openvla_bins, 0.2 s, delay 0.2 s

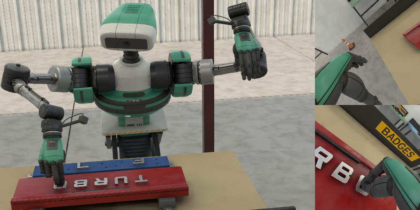R -307 240 1611, 4 95 31, 11 30 -95, 0, tips 14 40 125, 23 46 124, 6 48 123, -10 41 61, -21 40 55. L 291 -114 1772, 4 95 32, -11 -32 94, 96, tips 15 12 123, 21 -106 124, 4 -106 125, -13 -107 122, -28 -104 102. Base. Camera 811, -4 -95 -32

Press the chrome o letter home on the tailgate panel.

128 117 125 128 128 128 0 128 126 129 128 130 129 128 130 129 128 128 128 128 128 128 128 128 128 128 128 128 255 128 128 128 128 128 128 128 128 128 128 128 128 128 128 128 128 128 128
